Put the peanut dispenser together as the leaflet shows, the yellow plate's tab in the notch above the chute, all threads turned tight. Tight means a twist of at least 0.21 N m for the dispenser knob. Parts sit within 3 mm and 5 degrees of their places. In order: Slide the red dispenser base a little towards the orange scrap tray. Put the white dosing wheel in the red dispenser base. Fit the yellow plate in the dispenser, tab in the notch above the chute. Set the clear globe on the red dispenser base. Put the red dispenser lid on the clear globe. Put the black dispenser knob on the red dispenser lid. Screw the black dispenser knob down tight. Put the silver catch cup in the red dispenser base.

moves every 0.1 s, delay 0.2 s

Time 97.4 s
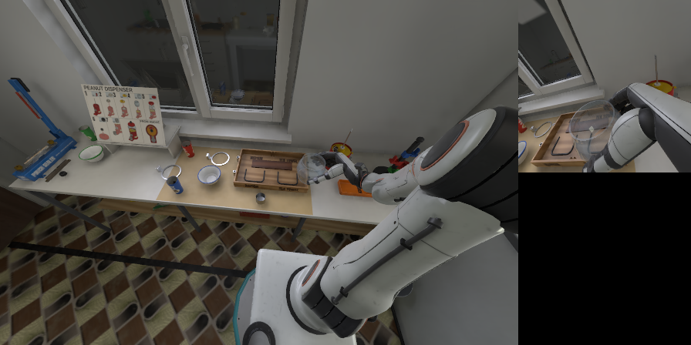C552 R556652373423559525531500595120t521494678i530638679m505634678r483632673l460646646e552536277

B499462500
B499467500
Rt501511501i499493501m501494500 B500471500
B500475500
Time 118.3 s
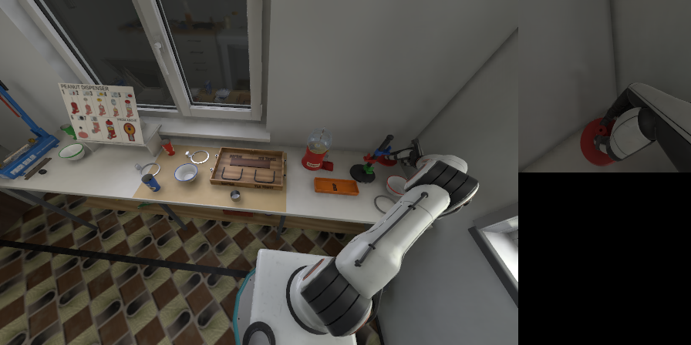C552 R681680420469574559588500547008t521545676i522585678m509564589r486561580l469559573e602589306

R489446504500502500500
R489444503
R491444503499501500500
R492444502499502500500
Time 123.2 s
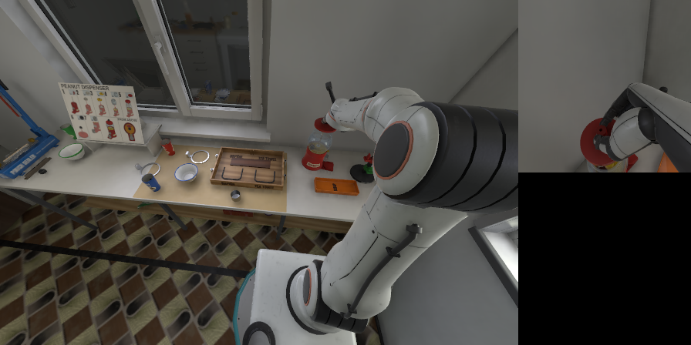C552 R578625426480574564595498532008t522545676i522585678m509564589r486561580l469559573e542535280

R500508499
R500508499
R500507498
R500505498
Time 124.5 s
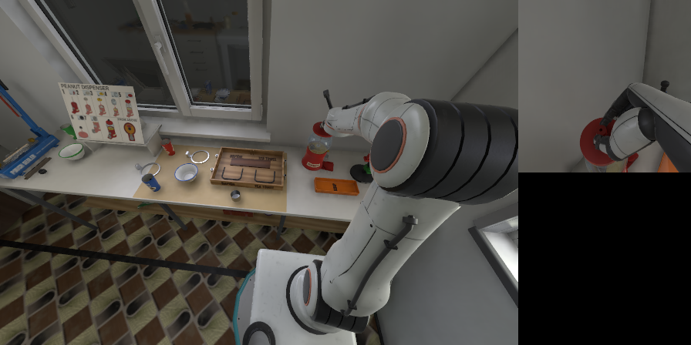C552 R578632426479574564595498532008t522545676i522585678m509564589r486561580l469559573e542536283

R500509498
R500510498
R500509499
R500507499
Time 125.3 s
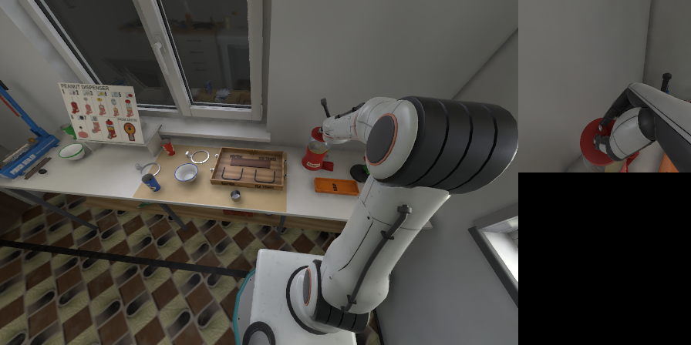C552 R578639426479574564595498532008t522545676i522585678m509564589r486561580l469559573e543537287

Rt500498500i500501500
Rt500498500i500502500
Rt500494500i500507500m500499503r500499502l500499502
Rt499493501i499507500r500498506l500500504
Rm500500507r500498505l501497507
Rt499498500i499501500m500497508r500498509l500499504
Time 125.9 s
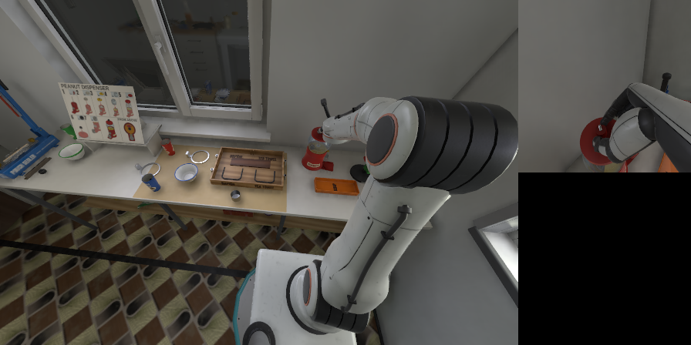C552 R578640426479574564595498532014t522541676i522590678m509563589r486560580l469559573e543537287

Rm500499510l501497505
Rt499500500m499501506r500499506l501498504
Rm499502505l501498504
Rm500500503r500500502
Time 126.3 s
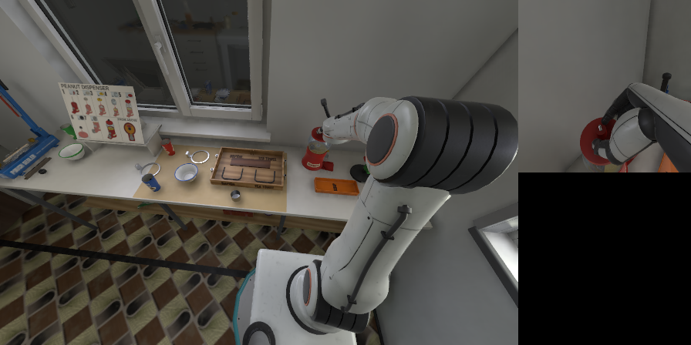C552 R578640426479574564595498532020t522537676i521595678m509561600r486557591l469556581e543537287

Rm500500503l500501502
Rt499497500i500502500m500500502
R501496497t499495500i500504500
R502493495t499495500
R503487491t500499500
R504483488
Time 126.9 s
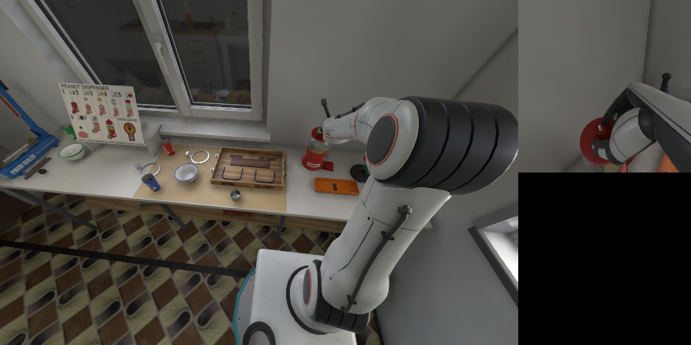C552 R578639425479574564595498532024t521534677i521597678m509562605r486557594l469556585e543537286

R505478486
R505477485t500501500
R504476485
R504475486
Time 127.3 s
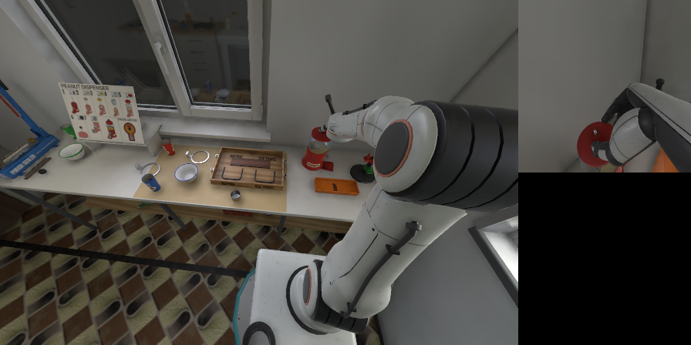C552 R580632421480574564595498532026t521533677i521599678m509562605r486557594l470556585e542535279

R504480489
R503486492500500500500
R501494496
hold
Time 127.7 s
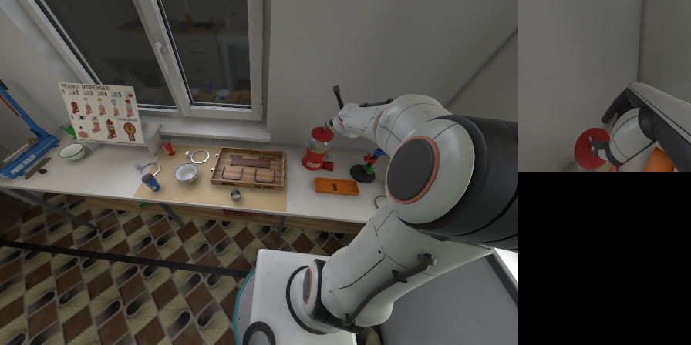C552 R582622416480574564595498532026t521533677i521599678m509562605r486557594l470556585e540533271

hold
hold
hold
Rt500495501i501508501m499500506
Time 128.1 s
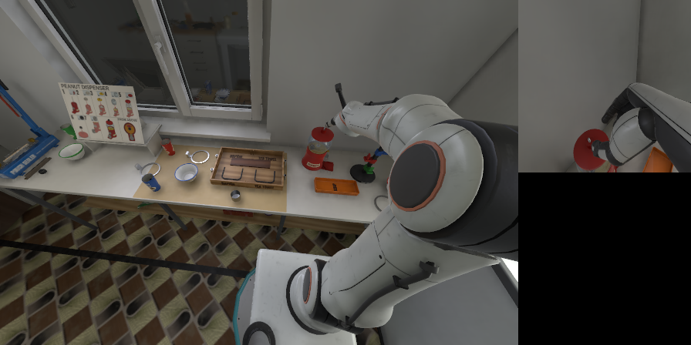C552 R582621415480574564595498532026t521533677i521599678m509562605r486557594l470556585e540532269

Rt500480503i502519503m498503528
Rt501467501i507536501m497532558
Rt501463499i507534499m499576562
Rt500471496i508526496m501572538
Ri506513497m503546512
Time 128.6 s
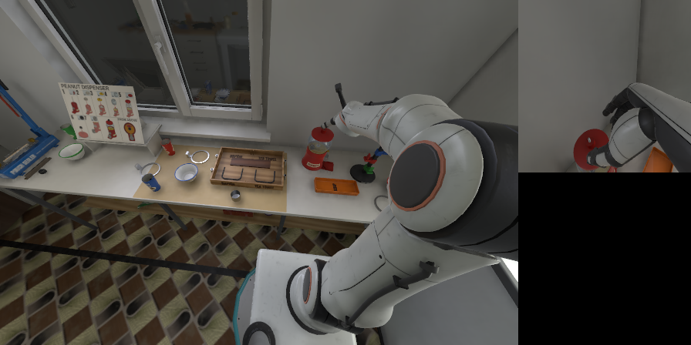C552 R582621415479574564595498532059t521514679i525622681m507567640r486557594l470556585e540532269

Ri504506498m502521500
Rm501511499
hold
R499499499t500502501i500494501m500498500
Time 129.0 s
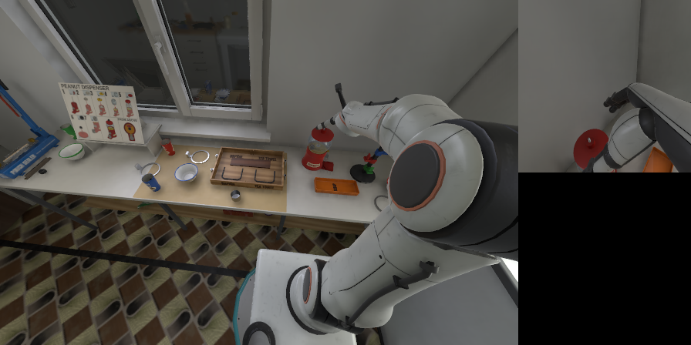C552 R582621415479574564595498532136t521485675i534648677m509646679r486557594l470556585e540532269

R493500496500499500500t500507501i500488501m500491500
R485500493499498500500t500512501i500485501m500488500
R474500488498497499500t500513501i500488500m500488500
R463501485497496499500i500488500m500488500
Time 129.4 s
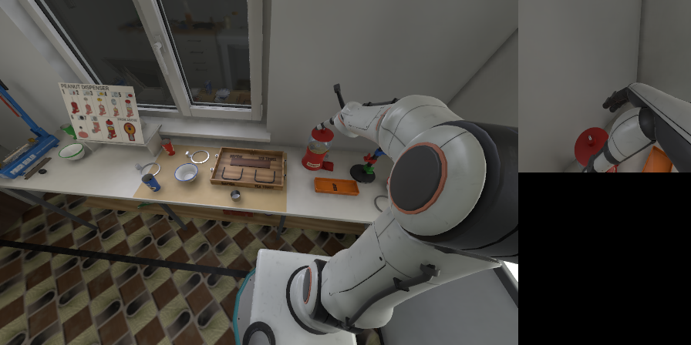C552 R580621414479574564594499533130t521489676i534638678m509642678r486557594l470556585e540532268

R457504482496495499500i500488500m500488500
R454505482496494499500t500503498i500488500m500488500
R454505482496494499500t500508499i500488500m500488500
R453506481495493498500t500510500i500488500m500488500
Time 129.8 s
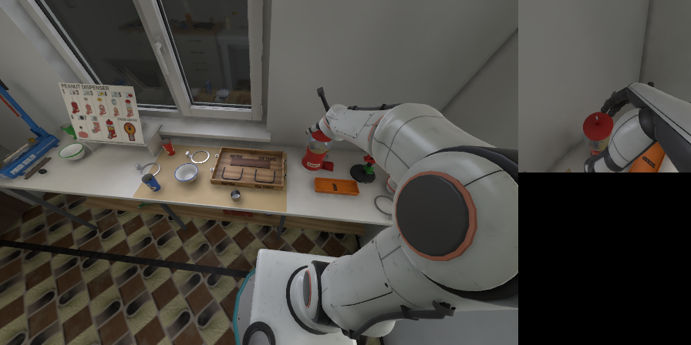C552 R563622407477577559592498538102t521501677i534622678m509626678r486557594l470556585e537532261

R453508481495492498500t500512500i500488500m500488500
R454509482495492499500t500512500i500489500m500488500
R454510482494492499500t500511500i500495500m500489500
R455511482494492498500t500511500i500497500m500495500
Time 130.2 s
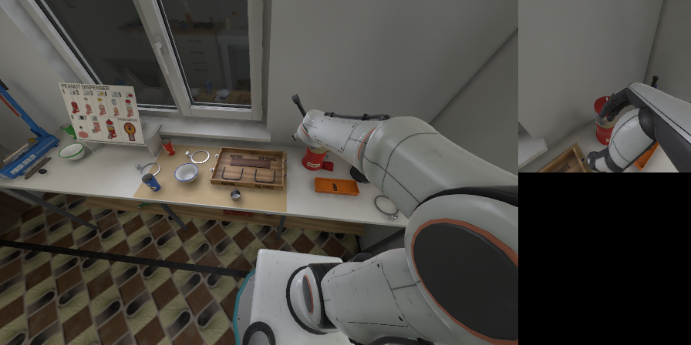C552 R545624400475581553589498546077t521512677i534608678m509612678r486557594l470556585e536531254

R455511483494492498500t500511500m500497500
R455512484494491497500t500499500
R454515485494491497500t500502499i500497499m500496499r500500499l501500499
R454516486494491497500t500502500i500499500m500499500r499500500l501500500
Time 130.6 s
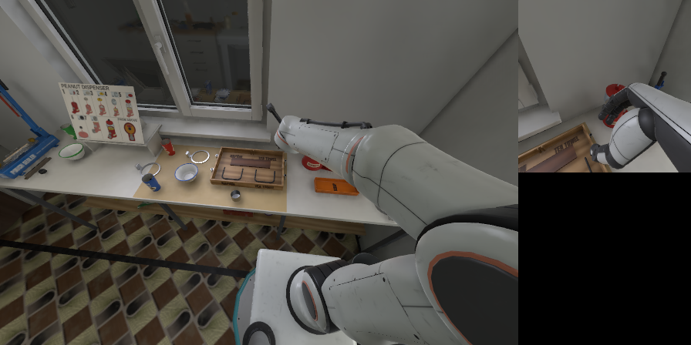C552 R523630391473586543583498556053t521527677i534601678m509602678r486557594l470556585e537532251

R454516487494491497500t500506500i500501500
R454517488494491497500t500505500r500500501
R454518489495490497500t500504500i500498500m500498500r500500499l500500499
R454519490495490497500t500501500i500499500m500501500r501500500l500499500
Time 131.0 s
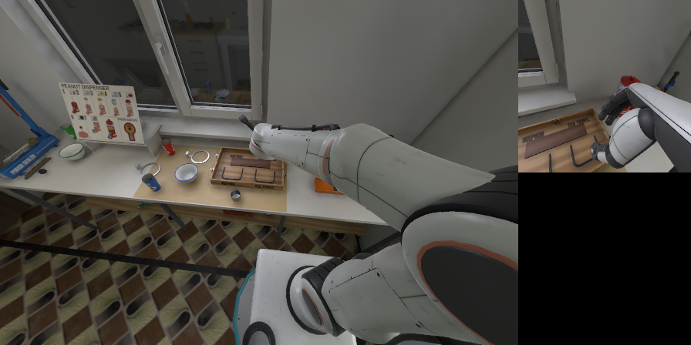C552 R503637385474591533575498566050t521530677i534601678m509601678r485557593l470556585e537531256

R455519491495491497500i500501500m500501500
R454519493495491496500i500502500r500500501l500500501
R454519494495491496500i500501500
R455519495495492496500
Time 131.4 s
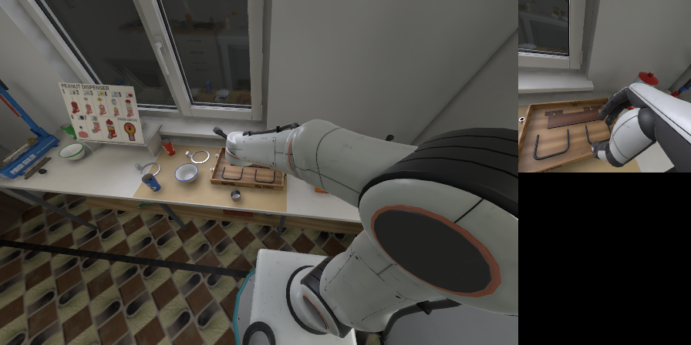C552 R483645381476595523566498575048t521532676i534601678m509601678r486557594l470555585e531532264

R456518495496492497500
R459517496497493497500
R469512498498495498500
R481508499499496499500
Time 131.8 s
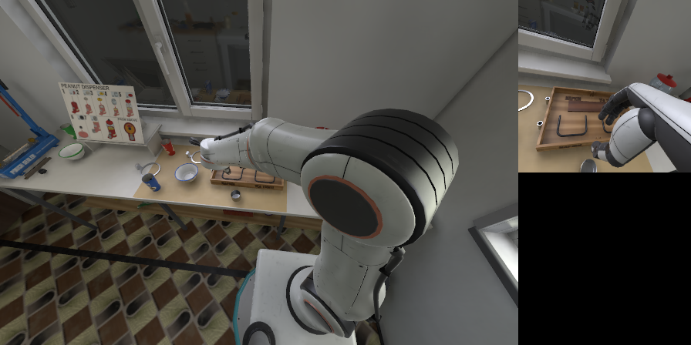C552 R463654378481597514557499582048t521532677i534601678m509601678r486557594l470555585e521535274

R492503499
hold
hold
hold
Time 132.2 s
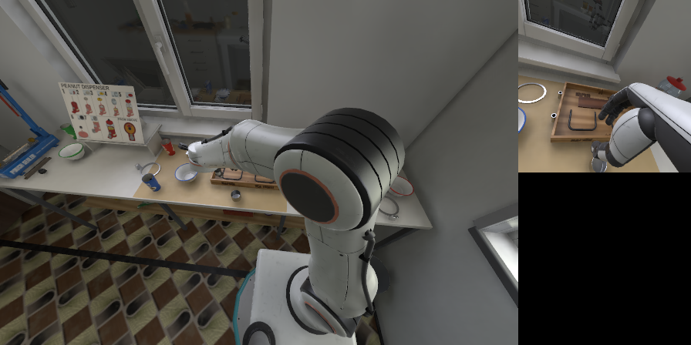C552 R456657378483598512553499585048t521532677i534601678m509601678r486557594l470555585e514537279

hold
hold
R501499500
R502499500
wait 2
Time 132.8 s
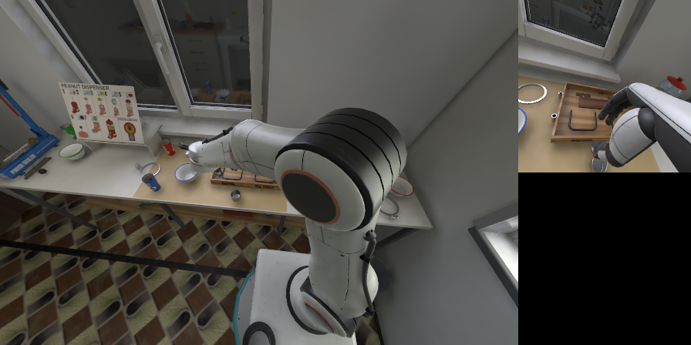C552 R456657378482598512553499585048t521532677i534601678m509601678r486557594l470555585e515537278

hold
B500501500
B500505500
B500510500
B500516500
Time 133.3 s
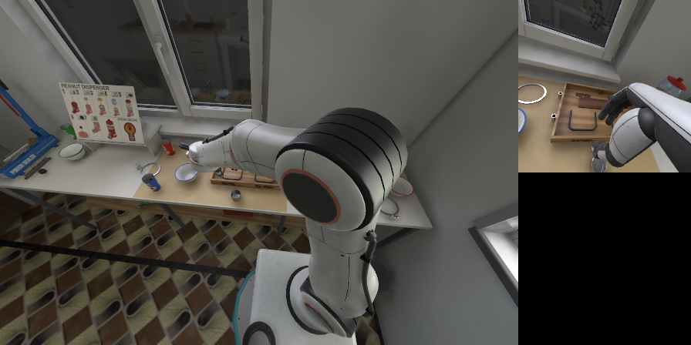C552 R456657378482598512553499585048t521532677i534601678m509601678r486557594l470555585e515537278

B500522500
B501527500
B501532500
B501537501
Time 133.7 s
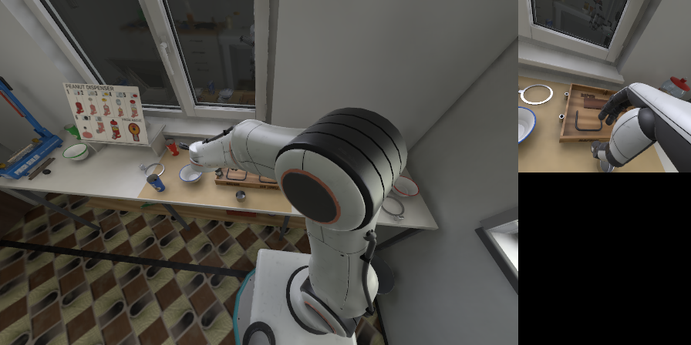C552 R456657378482598512553499585048t521532677i534601678m509601678r486557594l470555585e516537278

B500542501
B500547500
B501551500
B501554500
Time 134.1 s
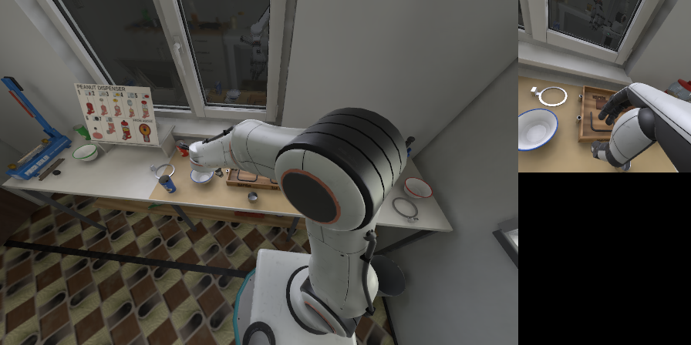C552 R456657378482598512553499585048t521532677i534601678m509601678r486557594l470555585e517537278

B501558501
B501561501
B501565500
B501566500
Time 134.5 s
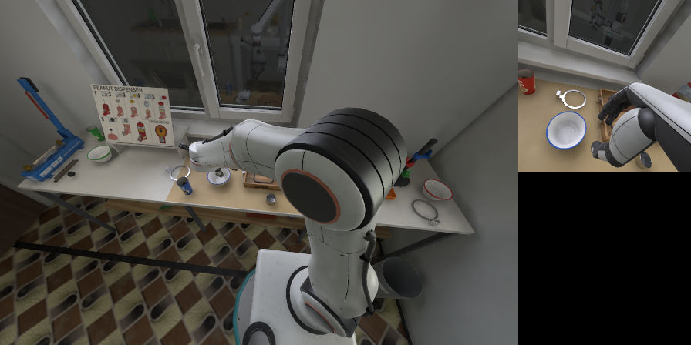C552 R456657378482598512553499585048t521532677i534601678m509601678r486557594l470555585e518537278

B501569501
B501572501
B501572500
B501574500
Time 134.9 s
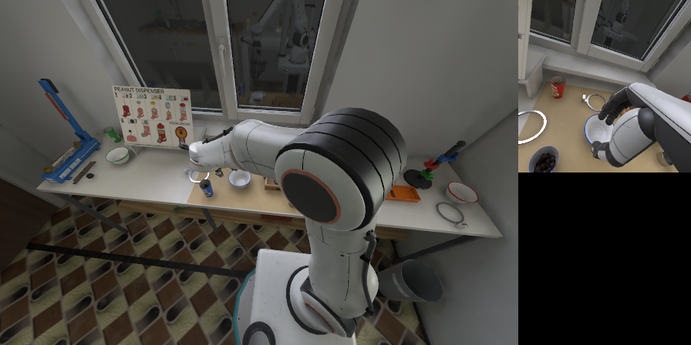C552 R456657378482598512553499585048t521532677i534601678m509601678r486557594l470555585e518537278

B501575501
B501573501
B501574500
B501573500
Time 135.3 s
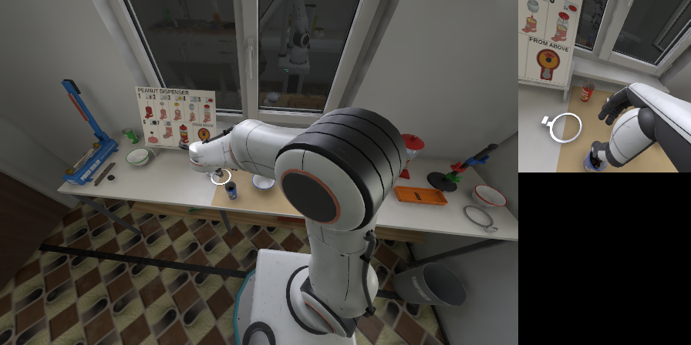C552 R456657378482598512553499585048t521532677i534601678m509601678r486557594l470555585e519537278

B501573501
B501572501
B501569500
B501565500
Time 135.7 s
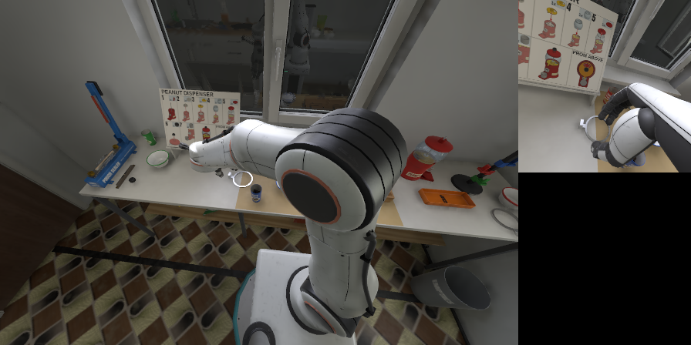C552 R456657378482598512553499585048t521532677i534601678m509601678r486557594l470555585e519537278

B501564501
B501561501
B501558500
B501553500
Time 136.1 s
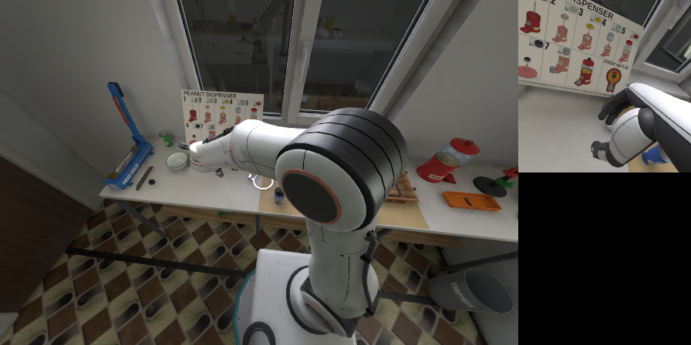C552 R456657378482598512553499585048t521532677i534601678m509601678r486557594l470555585e518537278

B501549500
B501545500
B501540501
B500536501
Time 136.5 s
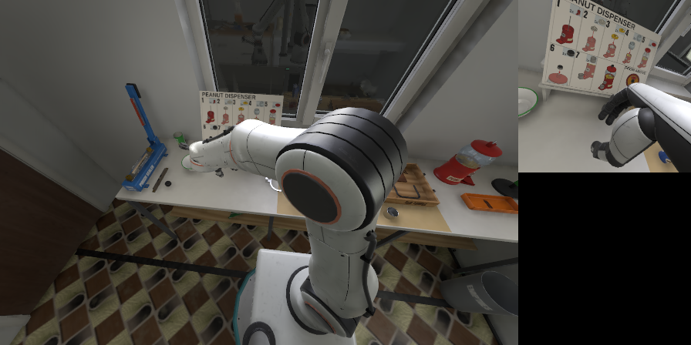C552 R456657378482598512553499585048t521532677i534601678m509601678r486557594l470555585e515537278

B500530500
B500525500
B501520500
B501514500
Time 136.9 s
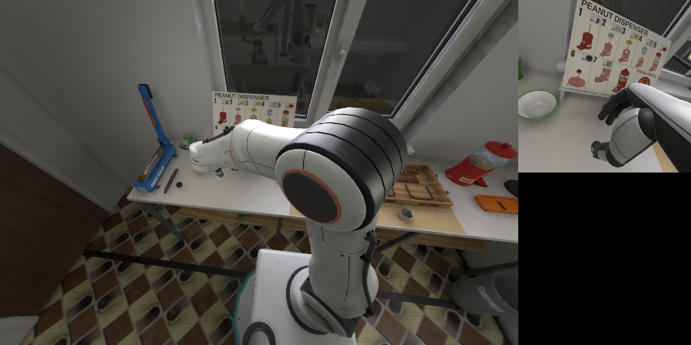C552 R456657378482598512553499585048t521532677i534601678m509601678r486557594l470555585e516537278

B500509500
hold
hold
hold
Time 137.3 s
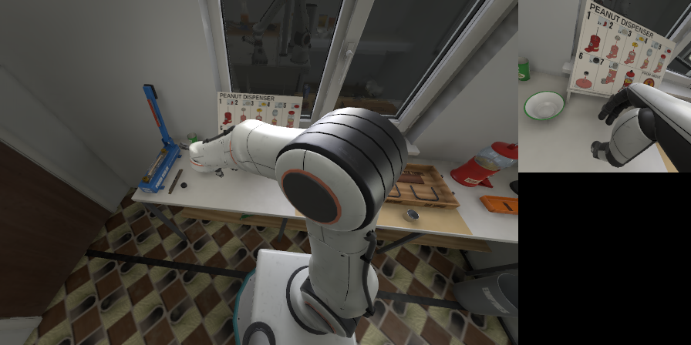C552 R456657378482598512553499585048t521532677i534601678m509601678r486557594l470555585e515537278

hold
hold
R494502500500499499500
R486504500499498499500
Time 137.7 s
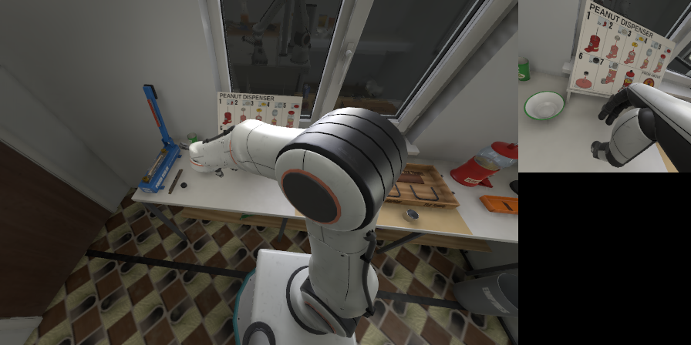C552 R456657378482598512553499585048t521532677i534601678m509601678r486557594l470555585e515537278

R475509500498497498500
R465512501498496497500
R459514501498495496500
R457515501498494496500
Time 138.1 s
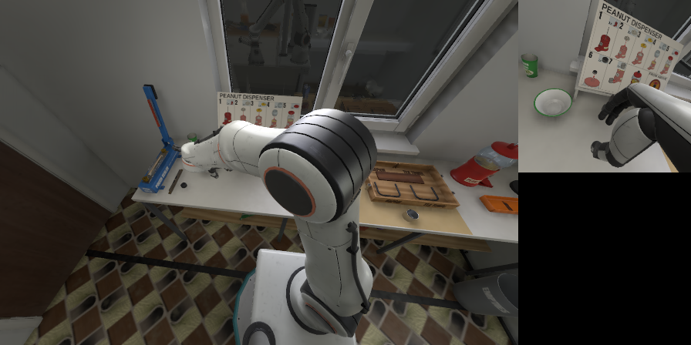C552 R448660378485598509550500587048t521532677i534601678m509601678r486557594l470555585e510539281

R457515501498494496500
R457515501498494496500
R456515500498494497500
R456515500498494497500
